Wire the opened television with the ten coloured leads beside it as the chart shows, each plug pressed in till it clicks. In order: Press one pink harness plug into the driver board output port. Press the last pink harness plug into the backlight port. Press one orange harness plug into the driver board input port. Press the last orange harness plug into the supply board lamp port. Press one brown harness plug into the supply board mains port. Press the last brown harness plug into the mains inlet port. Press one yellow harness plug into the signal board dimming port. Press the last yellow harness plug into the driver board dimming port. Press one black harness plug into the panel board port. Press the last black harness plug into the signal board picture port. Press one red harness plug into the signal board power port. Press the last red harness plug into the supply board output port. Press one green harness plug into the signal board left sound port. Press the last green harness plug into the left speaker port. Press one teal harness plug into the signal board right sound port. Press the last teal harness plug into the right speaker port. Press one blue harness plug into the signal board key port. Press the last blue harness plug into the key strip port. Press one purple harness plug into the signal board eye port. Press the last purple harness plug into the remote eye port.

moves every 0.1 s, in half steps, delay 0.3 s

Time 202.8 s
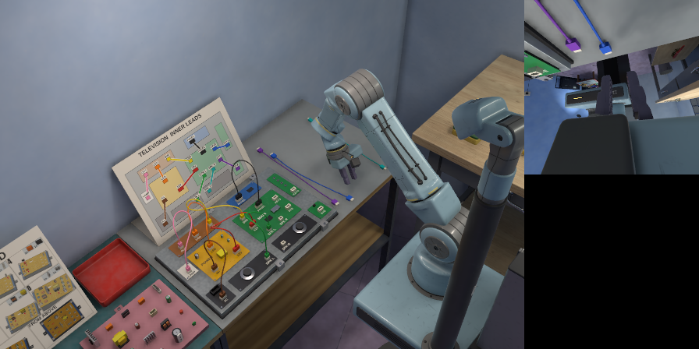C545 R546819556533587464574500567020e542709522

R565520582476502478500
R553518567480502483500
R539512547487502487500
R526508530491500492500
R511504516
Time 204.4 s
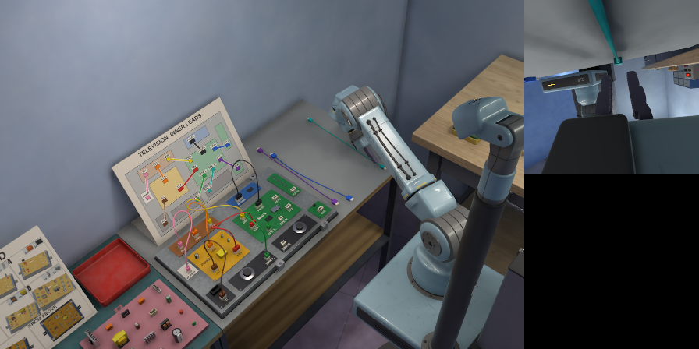C545 R572829584551561440576500565020e549744552

R502512501
hold
R499504502500498500490
R499504502500498500480
hold
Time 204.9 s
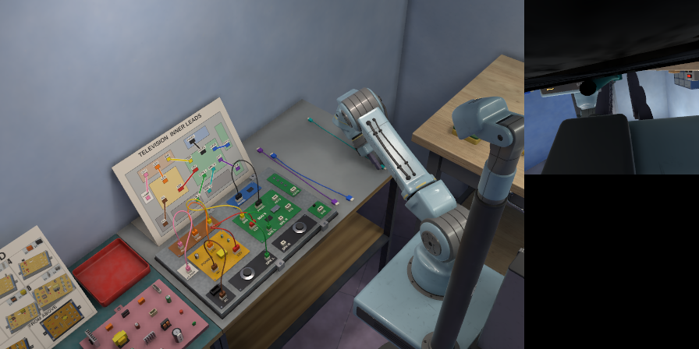C545 R574833582552561440576500565020e549746553

hold
hold
hold
hold
hold
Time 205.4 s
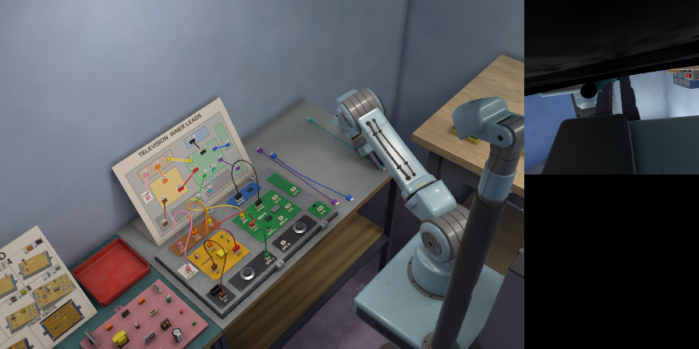C545 R574833582552560440576500565010e549746553

R499490502e494492494
R497468505502500504500e496476488
R490434513506500506500e504450482
R488408520511498509500
R482394529515498514500
R479388534520498517500
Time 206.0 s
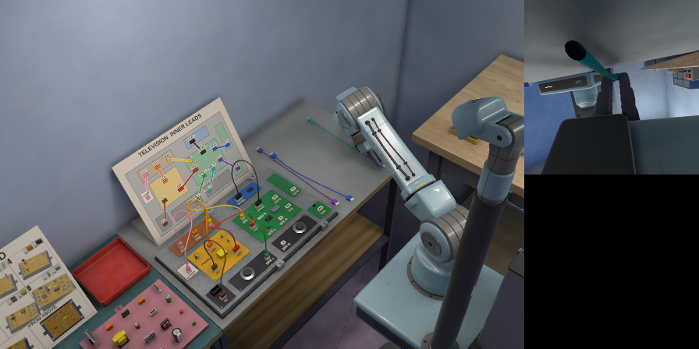C545 R574828582551562440576500565010e548744552

R477390538522498521500
R476392539524498522500
R476408539524496522500
R477424538524496522500
R479442534524498522500
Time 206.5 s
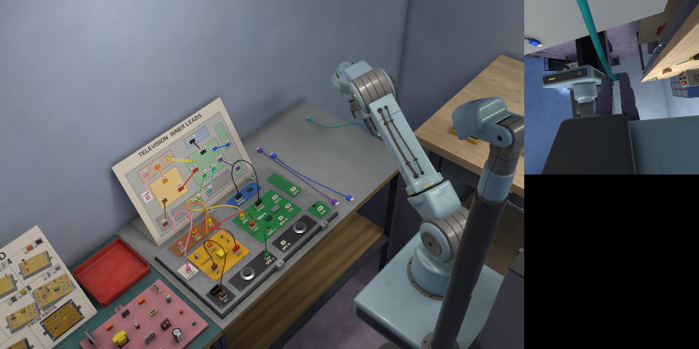C545 R568799591541578454574500567010e554723544

R482454529524498522500
R489462519523498523500
R494466510523496523500
R497468505523498523500
R497472501522498521500
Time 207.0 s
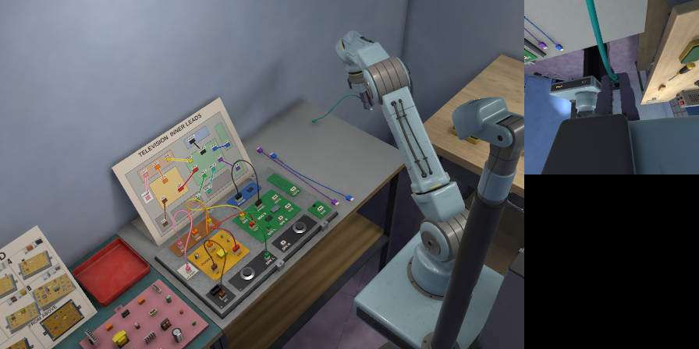C545 R563782600525593474572500569010e560710537

R499472497521502520500
R494472494519506519500
R481466486515518514500
R468460476509530508500
R453456469503538502500
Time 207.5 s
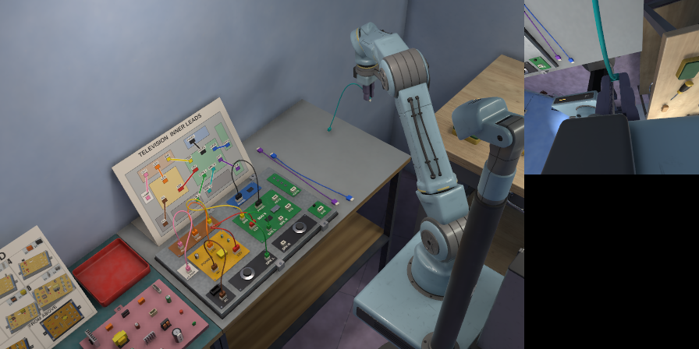C545 R562774601505600495572500569010e568699527

R446458465500544500500
R436466463497546501500
R426476460497546501500
R418488457500546500500
R414496457500546500500e454500467
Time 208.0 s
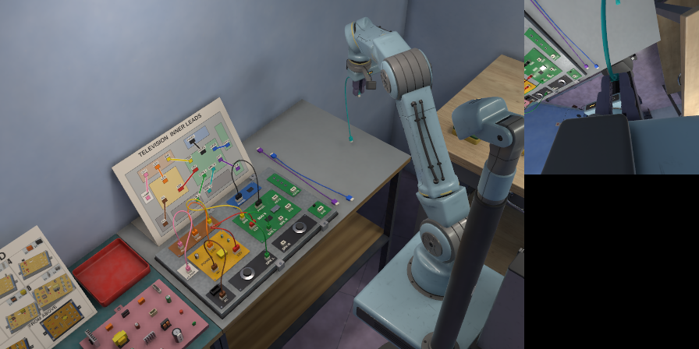C545 R551763593500600500591500543010e567692516

R411498458500548500500
R409502461498546499500
R411502465497548501500
R416502472499546502500
R425512480500546500500
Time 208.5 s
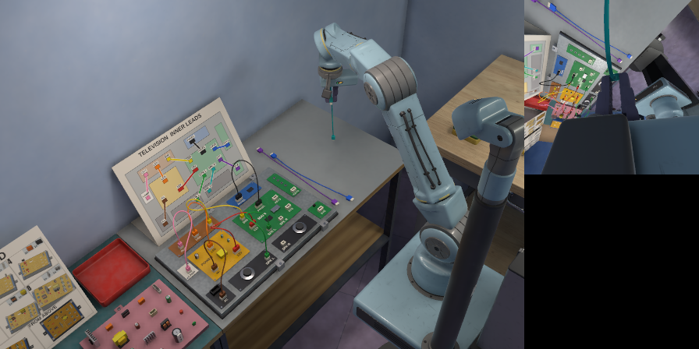C545 R528761582500600500600500499010e556691507

R433524487500542500500
R444544492499532502500
R457562490499516502500
R471574478500488500500
R480576460502460501500
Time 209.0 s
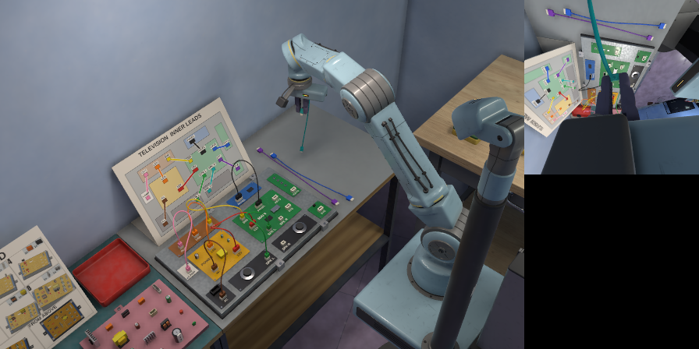C545 R507764576500600500591500459010e544696504

R484570441502442501500
R484564427503432499500
R481562416505428499500
R482562414509430501500e498486461
R483560417518432504500e499484452
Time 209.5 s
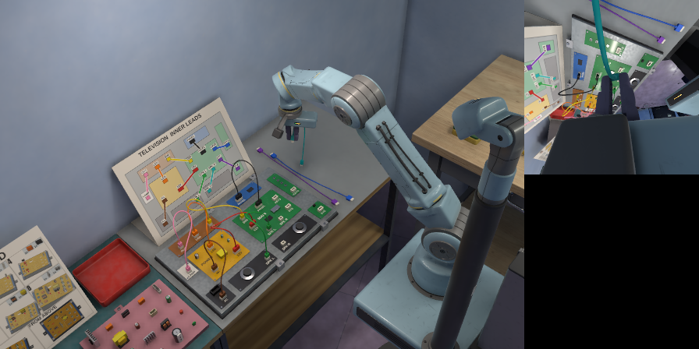C545 R500784565500600500599500487010e538699502

R484558418527434509500e504480451
R486552423531444514500
R487548433531456519500
R488544439530464523500
R488542446528474524500
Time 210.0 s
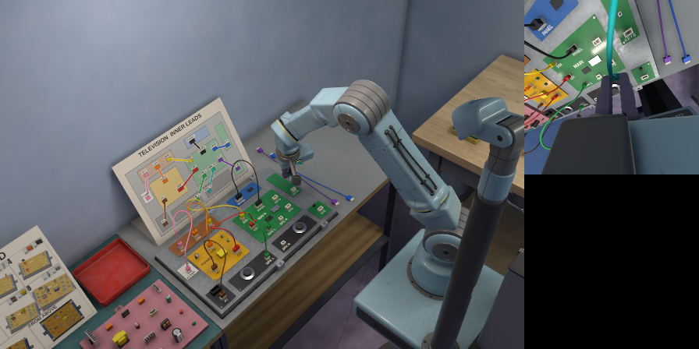C545 R495801543492599514587500549010e539695492

R487542452528482524500
R485544463525488525500
R483544473521494522500
R485536491516500517500
R488524500508500510500
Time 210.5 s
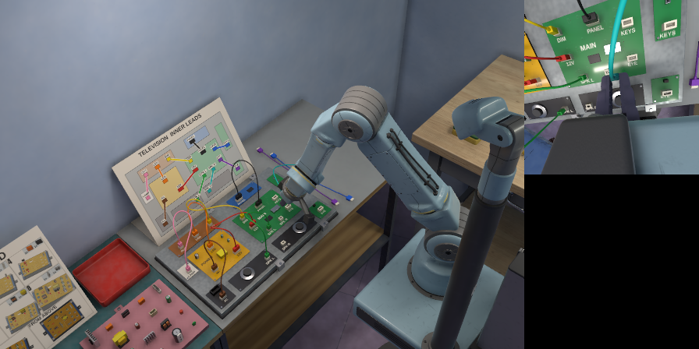C545 R492813528466588534570500571010e537694486

R495512504504500505500
R500506504
hold
hold
hold
